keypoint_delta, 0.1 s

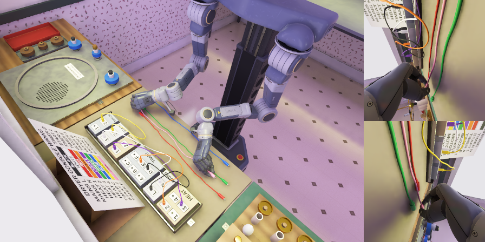R -181 895 826, -57 57 59, -73 -3 -68, 1, tips 14 36 124, 16 59 124, 7 44 64, -10 43 57, -22 42 51. L 175 895 452, 55 57 -60, 72 4 69, 0, tips 14 -36 124, 16 -58 126, 7 -45 63, -10 -43 56, -22 -42 51. Base. Camera 920, 5 78 63, 100 -7 0

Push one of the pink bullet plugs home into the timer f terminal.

R501498500496500496503500502t500504499i500497499m500500501r500499501l501499501 L499499500497499498503499504t500494498i501507497m500500501r500501501l501501501 B500500500
